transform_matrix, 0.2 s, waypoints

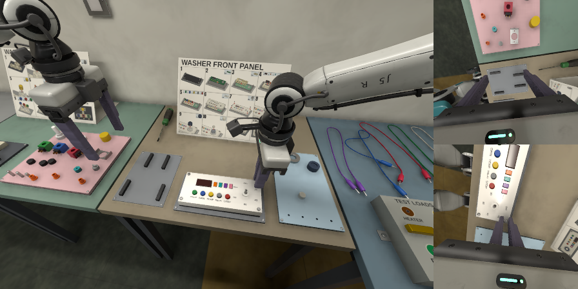R 419 -102 48, 0 0 -100, 100 -1 0, 13. L 462 305 148, 0 0 -100, 99 -10 0, 101. Base. Camera 151 3 450, 71 3 -70, 4 -100 0
right matrix: 0.011 1.000 -0.001 0.419 1.000 -0.011 0.001 -0.102 0.001 -0.001 -1.000 0.048; gripper: 0.013
left matrix: 0.104 0.995 0.002 0.462 0.995 -0.104 0.001 0.305 0.001 0.002 -1.000 0.148; gripper: 0.101
base: 0.000 0.000 0.000

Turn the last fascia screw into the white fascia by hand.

right matrix: -0.282 0.960 -0.001 0.420 0.960 0.282 0.001 -0.102 0.001 -0.001 -1.000 0.047
left matrix: 0.104 0.995 0.001 0.462 0.995 -0.104 0.001 0.305 0.001 0.001 -1.000 0.148
